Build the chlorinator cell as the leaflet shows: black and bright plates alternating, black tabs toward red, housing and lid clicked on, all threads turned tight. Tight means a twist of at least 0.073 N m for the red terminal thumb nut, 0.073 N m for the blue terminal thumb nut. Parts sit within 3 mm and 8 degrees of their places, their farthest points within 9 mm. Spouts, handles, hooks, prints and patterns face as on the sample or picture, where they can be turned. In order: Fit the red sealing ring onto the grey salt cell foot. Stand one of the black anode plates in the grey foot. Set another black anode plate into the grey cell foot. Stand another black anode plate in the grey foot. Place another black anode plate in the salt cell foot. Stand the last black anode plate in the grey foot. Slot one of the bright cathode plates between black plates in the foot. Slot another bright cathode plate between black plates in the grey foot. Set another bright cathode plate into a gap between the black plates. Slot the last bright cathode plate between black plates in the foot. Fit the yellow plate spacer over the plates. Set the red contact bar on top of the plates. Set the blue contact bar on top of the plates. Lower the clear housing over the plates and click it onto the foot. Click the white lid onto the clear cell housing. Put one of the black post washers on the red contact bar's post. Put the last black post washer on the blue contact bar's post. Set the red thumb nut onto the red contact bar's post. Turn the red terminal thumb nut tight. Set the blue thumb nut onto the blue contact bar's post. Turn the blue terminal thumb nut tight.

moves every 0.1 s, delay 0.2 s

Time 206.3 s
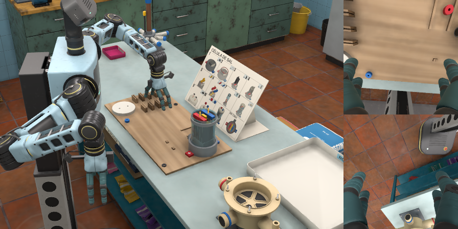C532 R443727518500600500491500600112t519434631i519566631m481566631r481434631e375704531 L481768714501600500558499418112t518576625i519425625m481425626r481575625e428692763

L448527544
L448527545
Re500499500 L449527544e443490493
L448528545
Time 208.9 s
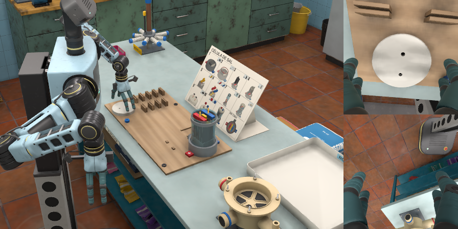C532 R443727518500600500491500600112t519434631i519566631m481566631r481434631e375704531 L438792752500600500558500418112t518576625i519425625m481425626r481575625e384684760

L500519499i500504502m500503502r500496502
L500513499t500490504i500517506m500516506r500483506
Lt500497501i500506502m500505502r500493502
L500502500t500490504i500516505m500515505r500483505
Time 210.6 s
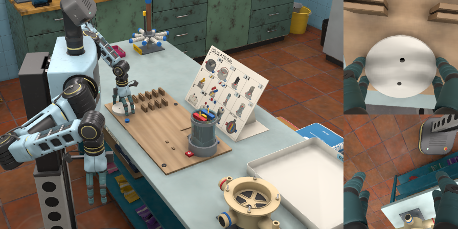C532 R443727518500600500491500600112t519434631i519566631m481566631r481434631e375704531 L438799752500600500558500418112t518565631i519436630m481436631r481565631e389686762

Lt500459502i500559498m500559498r500441498
Lt500462502i500559498m500559498r500443498
L500496500i500560498m500560498
L500487501e486499495
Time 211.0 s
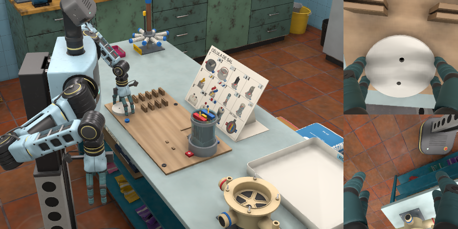C532 R443727518500600500491500600112t519434631i519566631m481566631r481434631e375704531 L438799752500600500558500418107t519560632i519437631m481437631r481561632e389686762

L506477495500499500500i500559498m500559498e484498494
L516469486e489498496
L528466475
L540466465499498500500
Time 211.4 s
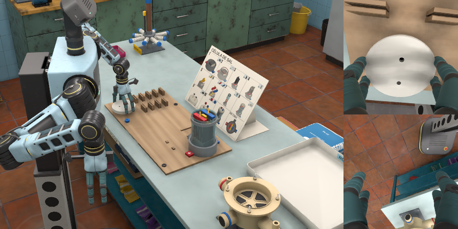C532 R443726518500600500491500600112t519434631i519566631m481566631r481434631e375704531 L439794751500600500558500419107t520560632i519437631m481437631r481561632e386686761

L547468459
L551469456500498500500
L552470454500498500500
L553470454
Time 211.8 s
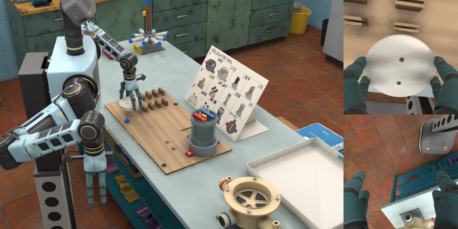C532 R443727518500600500491500600112t519434631i519566631m481566631r481434631e375704531 L449785742500600500559500419107t520560632i519437631m481437631r481561632e389687762

L552470454500498500500
L552470454
L552470454499498499500
L552470454499498499500
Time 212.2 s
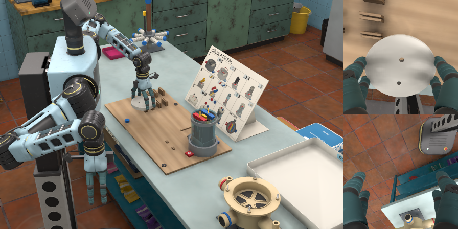C532 R443727518500600500491500600112t519434631i519566631m481566631r481434631e375704531 L467775727500600500561501421107t520560632i519437631m481437631r481561632e406690765

L552469454e567498485
L552469453500498499500
L552469454500498499500t498464502i501559498m501559498r501444498
L551469454500498500500i501559498m501559498r501444498
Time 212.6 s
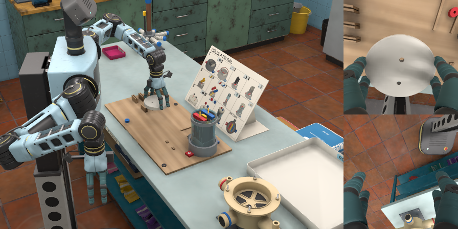C532 R443727518500600500491500600112t519434631i519566631m481566631r481434631e375704531 L484766712500600500563500422107t520560632i519437631m481437631r481561632e427692763

L551469454499498500500i501559498m501559498r501444498
L551469453499498499500i501559498m501559498r501444498
L550469454499498499500i501559498m501559498r501444498
L550469454500498499500i502559498m502559498r502444498
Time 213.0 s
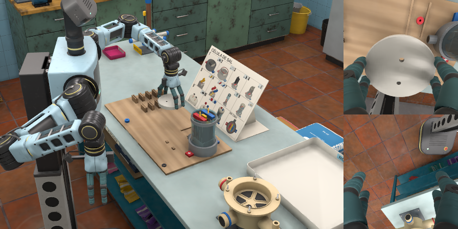C532 R443727518500600500491500600112t519434631i519566631m481566631r481434631e375704531 L501756698499600500565500424107t519561632i519437631m481437631r481561632e447690755

L551471454500498499500i502560498m502559498r502444498
L552474453500498499500i502560498m502559498r502444498
L551479454i502560498m502559498r502444498
L548484457499498498500i502560497m502559497r502444497
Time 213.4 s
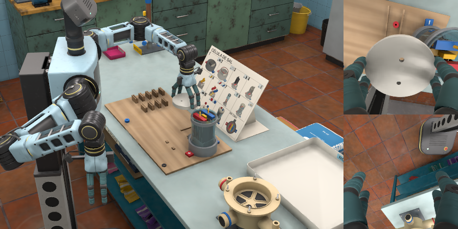C532 R443727517500600500491500600112t519434631i519566631m481566631r481434631e375704531 L517747683499600500566501425107t519561632i519437631m481437631r481561632e463687741

L539494465i502560497m502559497r502444497
L526505477i502560497m502559497r502444497
L514511489500499499500i502560497m502559497r502444497
L506509497i502560497m502559497r502445498
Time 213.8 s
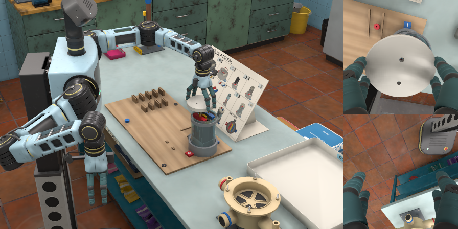C532 R443727517500600500491500600112t519434631i519566631m481566631r481434631e375704531 L532743670499600499568500426107t519561632i519437631m481437631r481561632e474686722

Li502560497m502559497r502445498
Li502560497m502559497r502445498
L499500501500500499500i502560497m502560497r502445498
Li502560497m502560497r502445498
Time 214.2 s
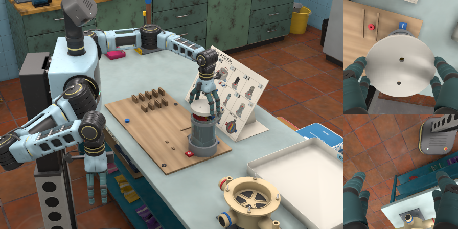C532 R443727517500600500491500600112t519434631i519566631m481566631r481434631e375704531 L535745668500600500568500427107t519561632i519437631m481437631r481561632e476687717

Lt498464502i502560497m502560497r502445498
Li502560497m502560497r502445498
Li502560497m502560497r502445498
Li502560497m502560497r502445498
L498499502i502560497m502560497r502445498
L497499502i502560497m502560497r502445498
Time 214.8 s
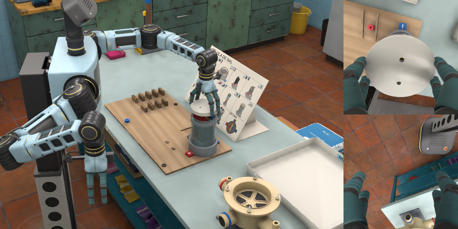C532 R443727517500600500491500600112t519434631i519566631m481566631r481434631e375704531 L535745668500600500568500427107t519561632i519437631m481437631r481561632e476687717

Li502560497m502560497r502445498
L498499502i502560497m502560497r502445498
Li502560497m502560497r502445498
Li502560497m502560497r502445498
Li502560497m502560497r503445498
